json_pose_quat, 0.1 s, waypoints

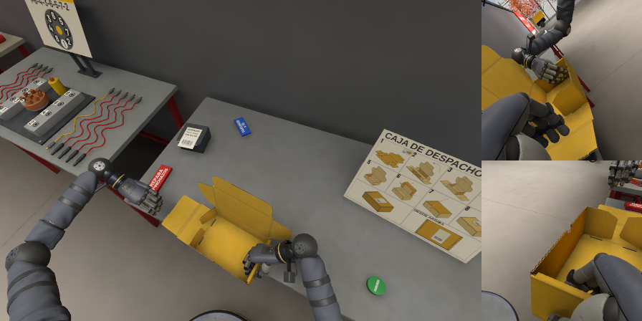R 409 -28 832, -51 8 -86, -3 99 11, 6, tips 15 36 124, 21 58 125, 4 57 124, -12 58 121, -27 58 109. L 432 396 906, -1 -33 -94, 5 94 -33, 37, tips 15 -21 125, 21 -73 126, 4 -73 126, -13 -73 122, -28 -76 110. Base. Camera 315 -111 1702, 46 31 -83, 45 -89 -8
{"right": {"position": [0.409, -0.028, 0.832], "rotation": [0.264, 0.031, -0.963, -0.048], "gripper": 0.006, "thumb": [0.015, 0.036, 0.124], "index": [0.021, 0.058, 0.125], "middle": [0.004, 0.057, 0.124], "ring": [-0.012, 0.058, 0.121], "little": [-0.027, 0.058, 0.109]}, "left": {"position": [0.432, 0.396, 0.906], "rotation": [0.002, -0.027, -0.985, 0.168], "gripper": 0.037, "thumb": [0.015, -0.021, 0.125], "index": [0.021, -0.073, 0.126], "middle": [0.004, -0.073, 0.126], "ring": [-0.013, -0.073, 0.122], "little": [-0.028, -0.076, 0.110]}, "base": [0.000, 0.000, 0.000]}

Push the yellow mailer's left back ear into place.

{"right": {"position": [0.407, -0.029, 0.826], "rotation": [0.289, 0.027, -0.956, -0.051], "gripper": 0.000, "thumb": [0.017, 0.046, 0.121], "index": [0.021, 0.054, 0.123], "middle": [0.004, 0.058, 0.124], "ring": [-0.012, 0.057, 0.121]}, "left": {"position": [0.426, 0.410, 0.876], "rotation": [0.000, -0.008, -0.976, 0.217], "thumb": [0.015, -0.020, 0.124], "index": [0.021, -0.075, 0.126], "middle": [0.004, -0.075, 0.126], "ring": [-0.013, -0.075, 0.122]}}
